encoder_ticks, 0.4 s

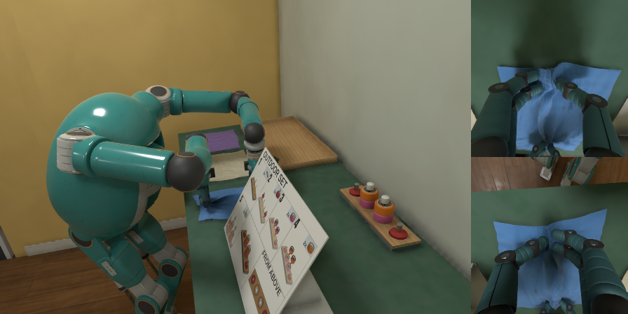R joints 105 33 -85 123 81 -80 -2, 305 15 16, -1 1 -100, -43 90 2, 4, tips 0 -10 142, 12 11 144, -12 10 144. L joints 92 50 -70 103 -99 87 8, 479 101 18, 0 0 -100, 43 -90 0, 22, tips 0 19 146, 12 -23 148, -12 -18 147. Torso joints 420. Base. Camera 716 -906 667, -27 86 -43, 96 25 -9
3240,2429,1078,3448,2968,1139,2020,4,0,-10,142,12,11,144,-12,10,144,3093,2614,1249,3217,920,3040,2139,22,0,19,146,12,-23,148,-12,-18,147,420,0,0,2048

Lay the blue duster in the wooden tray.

3240,2429,1078,3448,2968,1139,2020,0,0,-7,142,12,8,144,-12,7,144,3091,2614,1249,3216,919,3036,2138,0,0,1,138,12,-7,142,-12,-4,142,419,0,0,2048
